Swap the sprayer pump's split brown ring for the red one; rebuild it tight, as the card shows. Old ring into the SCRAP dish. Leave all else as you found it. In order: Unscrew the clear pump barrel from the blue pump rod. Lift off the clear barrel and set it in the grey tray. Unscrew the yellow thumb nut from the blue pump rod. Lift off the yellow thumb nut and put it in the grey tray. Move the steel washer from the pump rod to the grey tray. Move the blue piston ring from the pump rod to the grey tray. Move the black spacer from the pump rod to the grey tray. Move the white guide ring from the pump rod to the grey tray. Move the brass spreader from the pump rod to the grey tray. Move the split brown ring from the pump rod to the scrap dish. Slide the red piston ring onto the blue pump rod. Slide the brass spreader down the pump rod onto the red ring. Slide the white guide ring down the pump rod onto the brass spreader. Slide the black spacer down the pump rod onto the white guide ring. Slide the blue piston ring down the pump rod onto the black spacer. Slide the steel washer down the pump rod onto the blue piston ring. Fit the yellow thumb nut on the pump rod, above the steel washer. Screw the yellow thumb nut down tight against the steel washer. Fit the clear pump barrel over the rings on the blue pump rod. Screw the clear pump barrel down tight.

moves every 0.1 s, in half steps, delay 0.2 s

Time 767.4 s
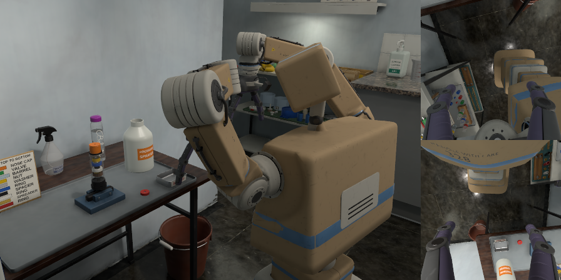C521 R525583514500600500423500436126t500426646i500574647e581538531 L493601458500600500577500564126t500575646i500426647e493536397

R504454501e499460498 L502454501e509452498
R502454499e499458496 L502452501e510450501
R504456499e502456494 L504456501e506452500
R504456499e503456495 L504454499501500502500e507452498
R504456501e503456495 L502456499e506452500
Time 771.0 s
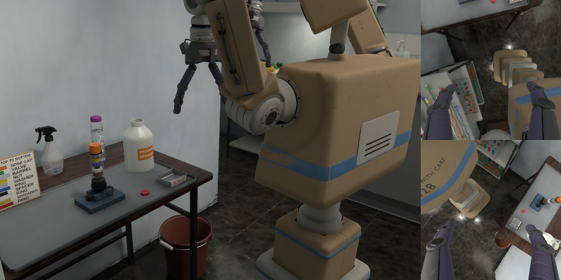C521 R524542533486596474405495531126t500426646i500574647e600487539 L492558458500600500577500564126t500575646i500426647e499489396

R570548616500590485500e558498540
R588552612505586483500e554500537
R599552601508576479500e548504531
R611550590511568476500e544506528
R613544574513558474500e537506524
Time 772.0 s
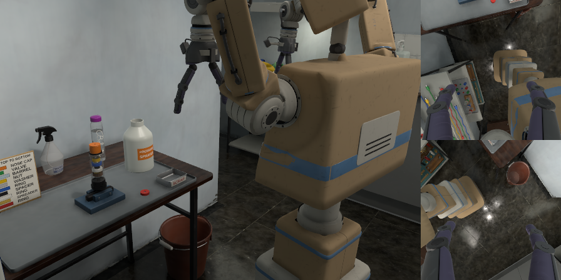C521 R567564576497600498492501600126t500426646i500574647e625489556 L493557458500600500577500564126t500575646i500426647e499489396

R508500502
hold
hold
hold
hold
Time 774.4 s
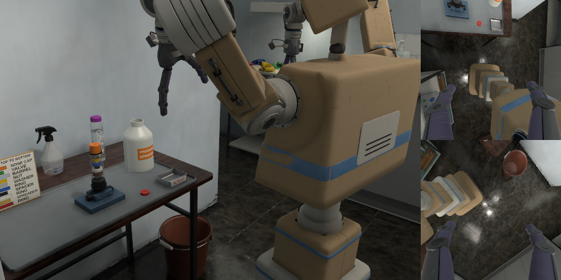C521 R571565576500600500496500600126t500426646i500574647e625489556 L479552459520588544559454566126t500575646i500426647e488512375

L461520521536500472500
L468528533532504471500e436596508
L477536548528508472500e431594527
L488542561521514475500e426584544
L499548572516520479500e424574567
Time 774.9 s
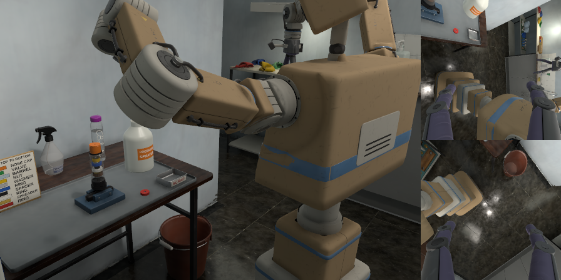C521 R570564576500600500496500600126t500426646i500574647e625489556 L469556466540561568542422546126t500575646i500426647e473537374

L511548582509524484500e427560580
L526550588503526488500e434542592
L536552588497528497500e440522602
L542552584491530504500e448500610
L542554575486530513500e457480613
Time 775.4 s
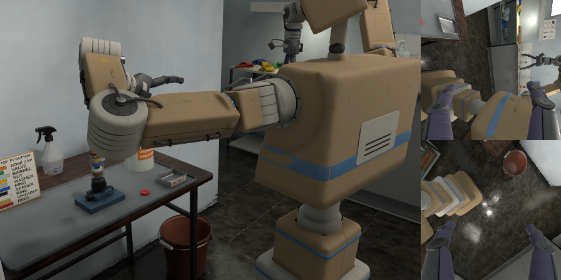C521 R570565577500600500496500600126t500426646i500574647e625489556 L471569486562547563536412530126t500575646i500426647e455550396

L539554564482528520500e471464610
L530554551478526527500e481452609
L516554540476524535500e493436604
L499550527475520539500e506426595
L484542514476516543500e517422583
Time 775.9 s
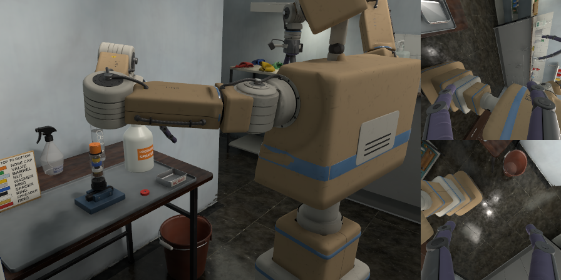C521 R570565577500600500496500600126t500426646i500574647e625489556 L480584502567564537556423530126t500575646i500426647e448541423

L466530503477512546500e525424571
L451520497477510548500e532422565
L442508493479506546500e537426555
L435496489482504545500e540432546
L436486485485502541500e540440538
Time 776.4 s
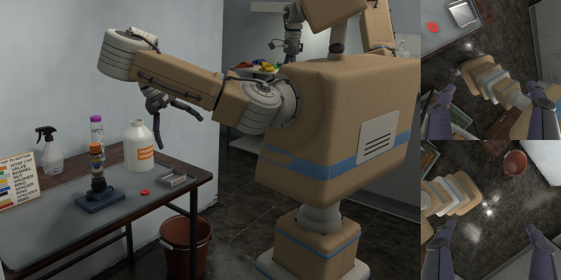C521 R571565577500600500496500600126t500426646i500574647e626489556 L471593504541590514584457534126t500575646i500426647e455521440

L438478483486500538500e539448531
L444474483487498534500e536458526
L452474485490498528500e531466523
L466478489492498521500e523476516
L478482490496498515500e515484512
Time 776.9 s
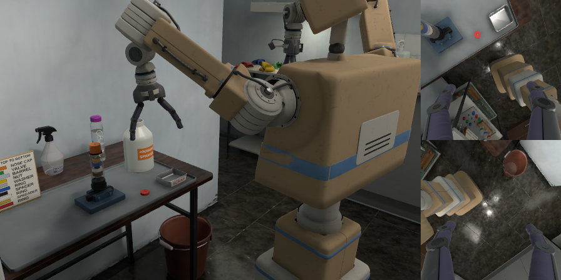C521 R571565577500600500496500600126t500426646i500574647e625489556 L454590501509600503593491537126t500575646i500426647e464509446

L489490493e510492509
hold
hold
hold
L502498499
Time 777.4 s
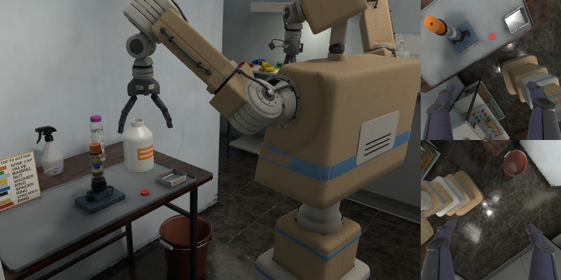C521 R571565577500600500496500600126t500426646i500574647e626489556 L449587499500600500593500538126t500575646i500426647e466506447

hold
L503496497
L505496497
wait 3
B501500500
B505500502
B511501505
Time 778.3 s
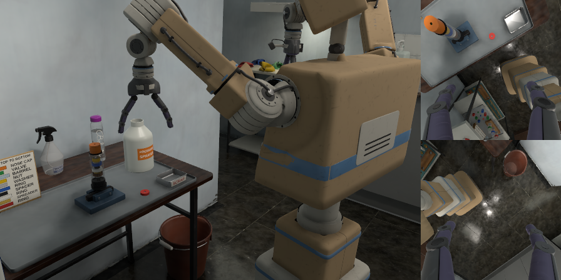C521 R571565577500600500496500600126t500426646i500574647e625489556 L450587499500600500593500538126t500575646i500426647e466506447

L500498500 B519501508
B526501511
B532502514
B536502516
B540502517
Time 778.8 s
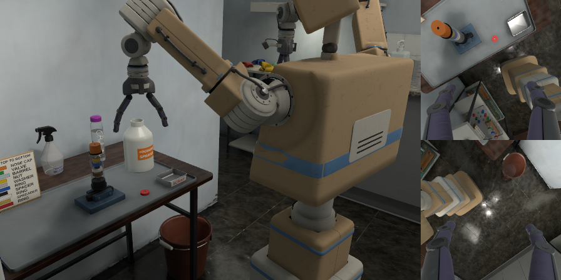C521 R562565583500600500493500600126t500426646i500574647e615489565 L443587502500600500592500540126t500575646i500426647e460506451

B544503519
B546503520
B545503520
B545503520
B544503519
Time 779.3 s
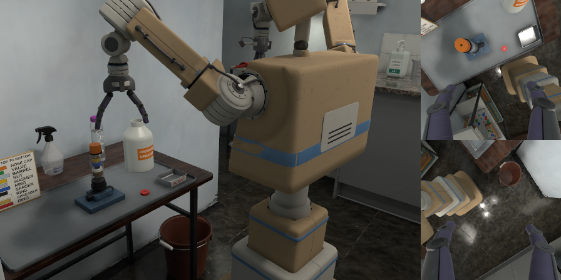C521 R540565597500600500487500599126t500426646i500574647e594489582 L426587509500600500589500546126t500575646i500426647e446506458

B541502518
B536502515
B531502513
B525501511
B519501509
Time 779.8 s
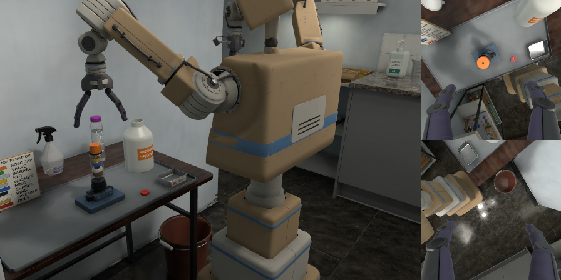C521 R517565609500600500481500598126t500426646i500574647e574489597 L409587514500600500586500551126t500575646i500426647e433506464

B512501505
hold
hold
hold
hold
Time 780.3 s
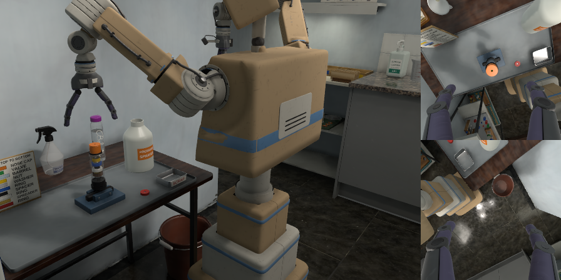C521 R509565612500600500479500598126t500426646i500574647e568489601 L404587515500600500585499553126t500575646i500426647e429506466

hold
L500510506500506500500t500493500i500507500
L501524511500512500500t500488500i500512500
L501546511500516500500t500489500i500512500
L500562506499516502500t500491500i500511500
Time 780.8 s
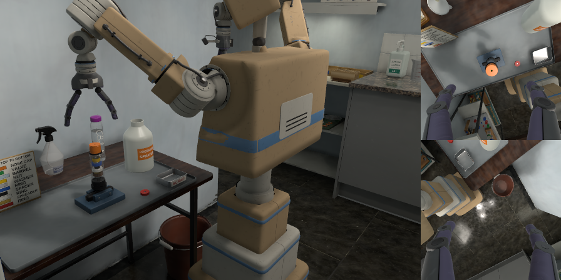C521 R510565612500600500479500598126t500426646i500574647e567489601 L404588516500600500586500551124t500570646i500430647e429507467

L501570502499516502500t500493500i500511500e471548509
L502570501500516500500t500495500i500511500
L502570499500516500500t500495500i500511500
L502568499502516501500t500494500i500511498e474550505
L503570497502516501500t500493500i500511493e474552503
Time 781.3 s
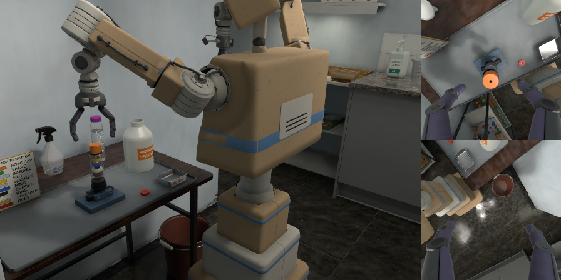C521 R510565612500600500479500598126t500426646i500574647e568489601 L404605518500600499592500538092t500557646i500448647e423517470

L502566499502516501500t500492500i500512488
L502560499500516500500t500492498i500505493
L502548499500514500500t500492495i500504493
L502528499502510501500t500492492i500503495
Lt500492490
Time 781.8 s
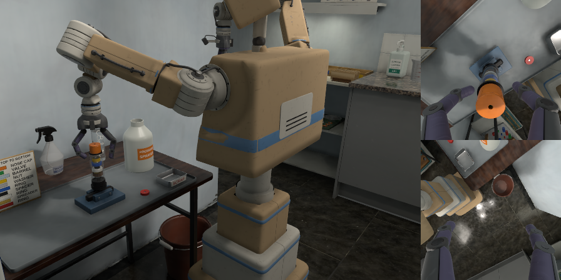C521 R510565612500600500479500598126t500426646i500574647e568489601 L404623517501600499597500525065t500545645i500464637e418528471

Lt500495494
Lt500497496
Lt500499498
Lt500498496
L500496500t500497501i500505498
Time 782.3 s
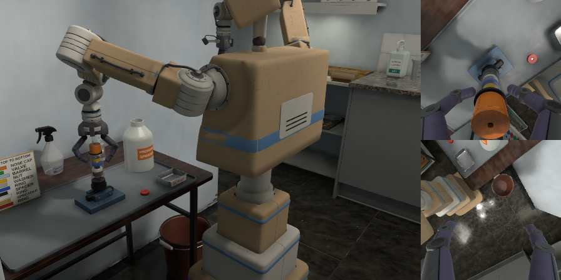C521 R510565612500600500479500598126t500426646i500574647e568489601 L404625517500600500598500521052t500536635i500467632e418528471

Lt500501502i500499500
Lt500499500i500501500
L502496499t500500497i500498501
Lt500499497
hold
Lt500495498i500504499
L502496499499498502500
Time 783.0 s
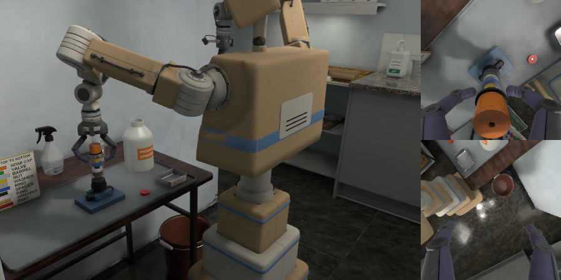C521 R510565612500600500479500598126t500426646i500574647e568489601 L403625518500600500598500522049t500533632i500468632e418528471

hold
Li500506499
L502498499500498500500t500492499i500506499
Lt500497499i500501499
L502496499500474500500t500492497i500509496
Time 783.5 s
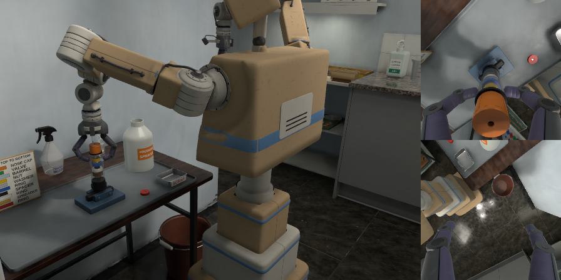C521 R510565612500600500479500598126t500426646i500574647e568489601 L403625517500600500597500523039t500528631i500473631e418528471

L502496501500428500500t500487494i500519491e494522500
L502496501500392500500t500483492i500525487
L502496499500378500500
L502496499500376500500
L502496499500378500500
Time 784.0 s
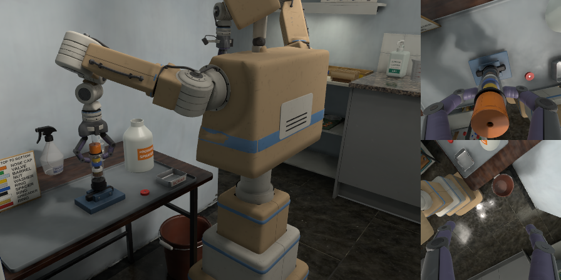C521 R510565612500600500479500598126t500426646i500574647e568489601 L404625518500600500564500577036t500526630i500473630e417532470

L502496499500376500500
L502496499498376499500e498510506
L504496499498378499500e500502506
L504496499500380500500e502496507
L504496499500378500500
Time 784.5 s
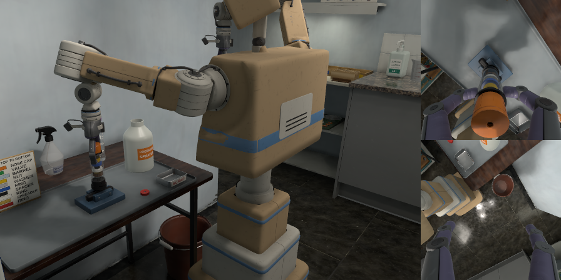C521 R510565612500600500479500598126t500426646i500574647e568489601 L403625518500600500463500593036t500526630i500473630e416536469

L504496499500376500500e502498509
L504496499498378499500
L504496501498376499500e502498509
L504496501500378500500e501500504
L504496501500378500500e502494507
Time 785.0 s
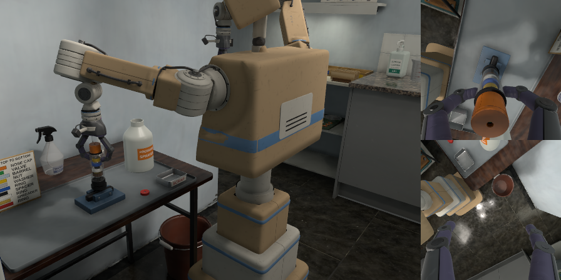C521 R510565612500600500479500598126t500426646i500574647e568489601 L403625517500600500401500512036t500526630i500473630e416535469

L504496501500376500500
L504496501500378500500e500502506
L504496501500380500500e501500504
L504496501500378500500
L501496502502378501500e501500504
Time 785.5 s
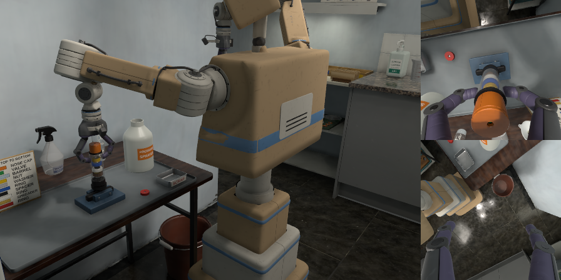C521 R510565612500600500479500598126t500426646i500574647e567489601 L404624517500600500443500418036t500526630i500473630e416535469

L501496502502378501500
L502496501502376501500e502494507
L502496501500376500500
L502496501500376500500e500502506
L502496501500378500500e501500504
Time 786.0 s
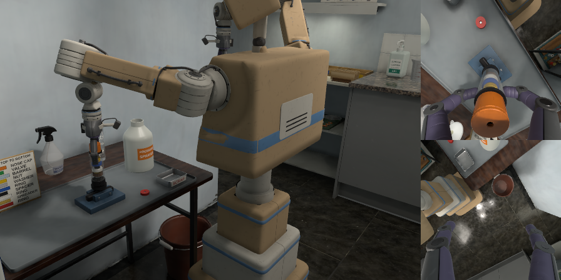C521 R510565612500600500479500598126t500426646i500574647e567489601 L404624517500600500545500411036t500526630i500473630e416535469

L500496500502402501500
L500496500501448502500
hold
L500496500500498500500
hold
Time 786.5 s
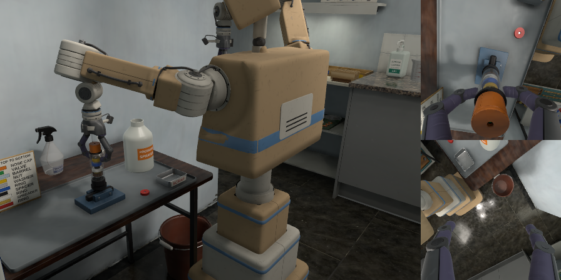C521 R510565612500600500479500598126t500426646i500574647e567489601 L404624517500600500590500456036t500526630i500473630e416535469

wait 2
L500496500499502502500t500491496i500513495
Lt500501500i500501500
Lt500502500i500498500
L502498499500510500500t500504500i500496500
L502498499500550500500t500505501i500494501
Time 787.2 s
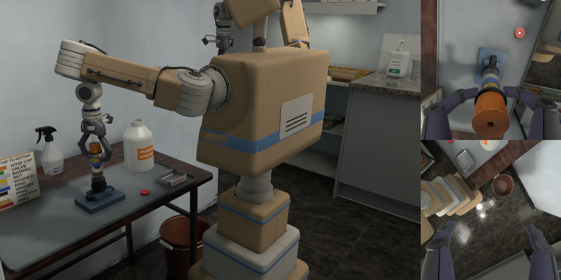C521 R510565612500600500479500598126t500426646i500574647e567489601 L404624518500600500590500457038t500528630i500473631e416535469

L502498499500594500500t500505501
L502496499500618500500t500503501i500497501e506480508
L504496499500622500500
L502496499500624500500t500499500
L502498499500620500500
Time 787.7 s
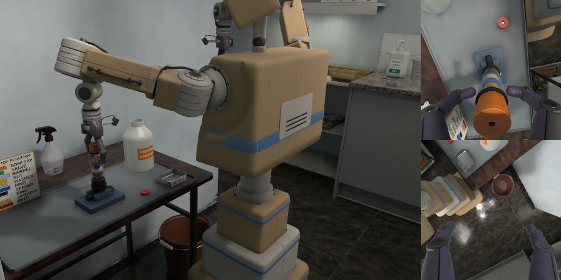C521 R510565612500600500479500598126t500426646i500574647e568489601 L403624518500600500545500411050t500534632i500467632e417532470

L501498498500624500500
L502498499500624500500e499502502
L502496499500624500500
L502496499500624500500e499506504
L502496499500620500500
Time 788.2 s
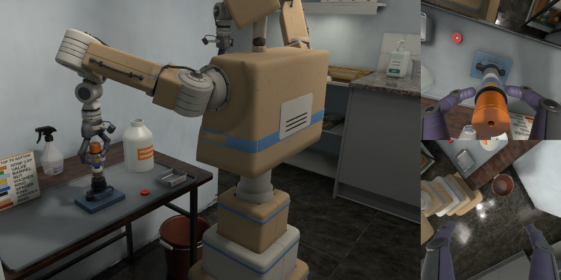C521 R510565612500600500479500598126t500426646i500574647e567489601 L404624518500600500443500418049t500533631i500467632e417531470

L502498499500622500500e499506504
L502498499500622500500
L502498499500622500500e500502506
L502496499500622500500e500502506
L502496501500622500500e499506504
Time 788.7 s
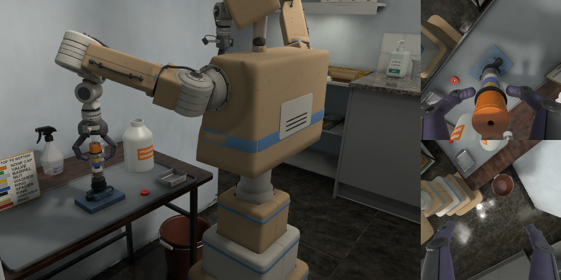C521 R510565612500600500479500598126t500426646i500574647e568489601 L404624517500600500401500512049t500533631i500467632e417530470

L502498499500622500500
L502498499500622500500e500502506
L502496499500622500500
L502496499502622501500e499506504
L502498499502622501500
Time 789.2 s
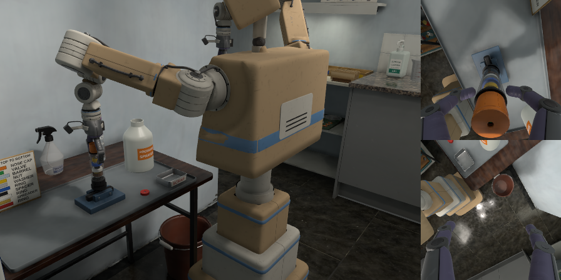C521 R510565612500600500479500598126t500426646i500574647e568489601 L404624518501600500463501593049t500533631i500467632e417530470

L502498499500624500500e500502506
L502496501500622500500e500502506
L502496501500622500500
L502498499500622500500
L502498499500616500500
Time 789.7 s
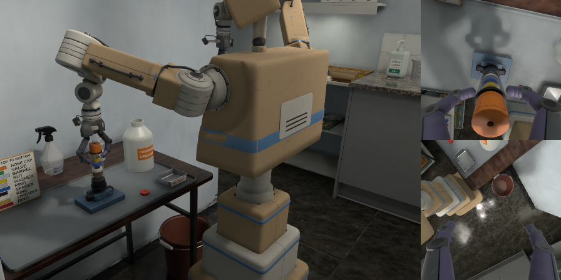C521 R510565612500600500479500598126t500426646i500574647e568489601 L404624518500600500564500577049t500533631i500467632e417530470

L502496499502574501500
L502496499502530501500
hold
hold
L502498499500498500500t500496499i500505499
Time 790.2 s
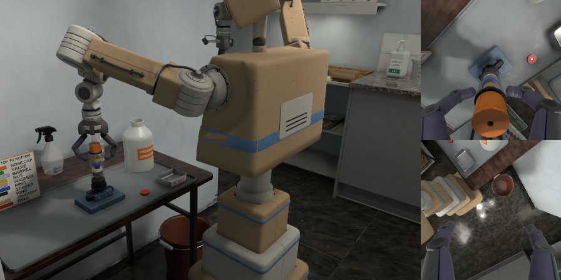C521 R510565612500600500479500598126t500426646i500574647e567489601 L404624518500600500598500520049t500533631i500467632e418528471

hold
L502498499500496500500
Lt500496499i500505499
Lt500493500i500501500
L502496499500492500500t500498500
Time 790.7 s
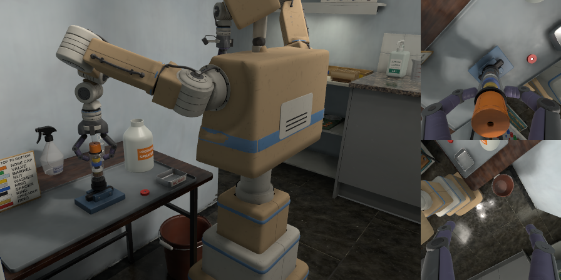C521 R510565612500600500479500598126t500426646i500574647e567489601 L404624517500600500597500522040t500529630i500472631e418528471

L502496499500452500500t500496498i500506498
L501498498500406500500t500493496i500513495
L500498500500382500500t500490495i500517493
L502496501500378500500i500515494
L502496499500376500500
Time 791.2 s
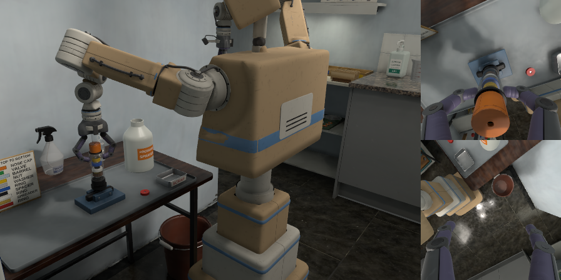C521 R510565612500600500479500598126t500426646i500574647e567489601 L404624517500600500573500568037t500527630i500473630e417531470

L502496499500378500500
L502496499498378499500e497514503
L502496499498378499500
L502496499500376500500e501500504
L502496499500378500500
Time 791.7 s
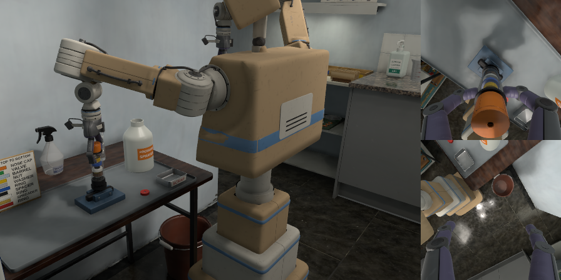C521 R510565612500600500479500598126t500426646i500574647e568489601 L404624518501600500474500597036t500526630i500473630e416535469

L502496499500378500500e502494507
L502496499500378500500
L504494499500376500500e501498504
L504496499500376500500
L504496499500378500500e502496507
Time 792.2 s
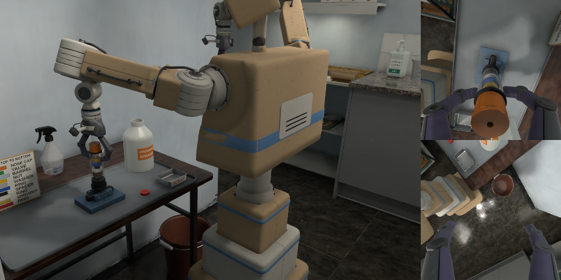C521 R510565612500600500479500598126t500426646i500574647e568489601 L403624517500600501402500522036t500526630i500473630e416535468

L502496499500378500500
L504496499500376500500e502498509
L504496499500376500500e502498509
L504496501500378500500
L504496501500378500500e500502506
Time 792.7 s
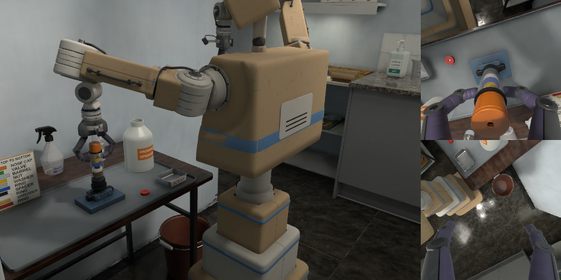C521 R510564612500600500479500598126t500426646i500574647e568489601 L404624517500600500434500425036t500526630i500473630e416534468

L502496501500378500500
L502494501500378500500e502494507
L502496501500376500500
L502496501500378500500e502494507
L502496501500376500500
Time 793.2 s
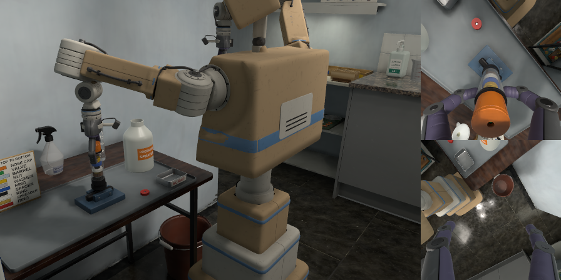C521 R510565612500600500479500598126t500426646i500574647e568489601 L404624517500600500534500406036t500527630i500474630e416535469

L502494501499386502500
L502496501499426502500
L502496501500468500500e501500504
hold
hold
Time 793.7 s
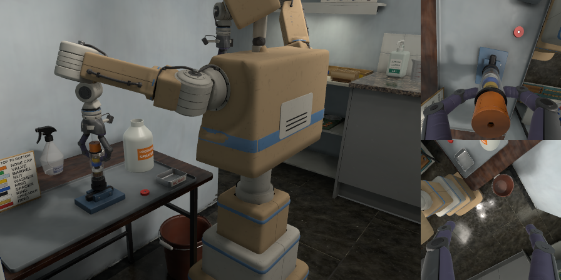C521 R510565612500600500479500598126t500426646i500574647e567489601 L404624517500600500590500457036t500527630i500474630e416536469

Lt500493497i500511496
L502496501500502500500t500497499i500504499
Lt500501500i500499500
L502496499500510500500t500503500i500497500
L502496499500550500500t500505500i500495500
L502496499500594500500t500505501i500495501
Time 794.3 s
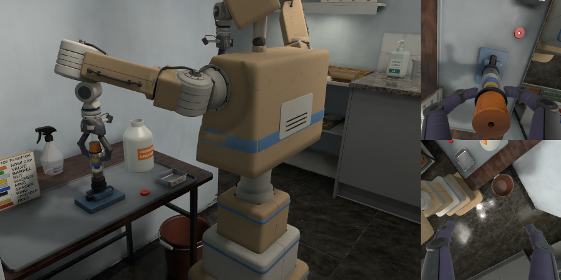C521 R510565612500600500479500598126t500426646i500574647e567489601 L404624517500600500590500456039t500528630i500472631e416535469

L504498499500618500500e506480508
L504498499500622500500
L502496499500620500500t500499500
L501496498500622500500t500499500
L501498498502624501500
